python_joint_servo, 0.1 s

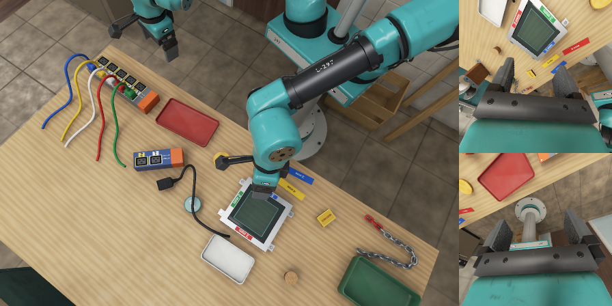R joints -14 32 88 -21 66 24, 655 -207 282, 0 0 -100, 0 -100 0, 94. L joints -10 35 89 -35 58 -22, 698 260 247, 12 14 -98, -75 -64 -19, 70. Camera 885 317 895, -25 -24 -94, -75 66 4
right.servo_j([-0.246, 0.564, 1.534, -0.372, 1.159, 0.416])
right.gripper.move(0.094)
left.servo_j([-0.171, 0.614, 1.554, -0.607, 1.017, -0.377])
left.gripper.move(0.070)

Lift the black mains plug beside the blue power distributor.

left.servo_j([-0.181, 0.632, 1.571, -0.651, 0.964, -0.484])
